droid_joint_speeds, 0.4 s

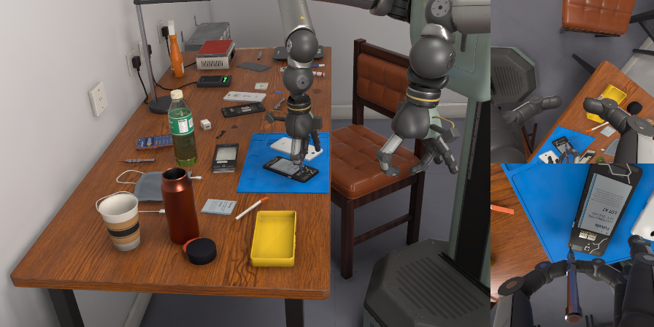R joints 108 22 -117 105 -66 11 -54, 496 -96 68, -1 0 -100, -71 -71 0, 5, tips 0 -13 129, 23 81 144, 0 10 131, -23 81 144. L joints 137 55 -123 125 -77 14 -25, 473 287 217, 18 1 -98, 98 -2 18, 26, tips 0 23 129, 23 -102 129, 0 -21 131, -23 -102 129. Torso joints 630. Base. Camera 1066 995 770, -30 -81 -49, -92 39 -8

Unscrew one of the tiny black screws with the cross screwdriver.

[-0.17, 0.05, 0.23, -0.04, -0.20, -0.10, 2.15, 1.00, 0.000, 0.000, 0.000, 0.000, 0.000, 0.000, 0.000, 0.000, 0.000, 0.000, 0.000, 0.000, 0.00, 0.00, 0.00, 0.00, 0.00, 0.00, 0.00, 0.79, 0.000, 0.000, 0.000, 0.000, 0.000, 0.000, 0.000, 0.000, 0.000, 0.000, 0.000, 0.000, 0.000, 0.000, 0.000, 0.000]
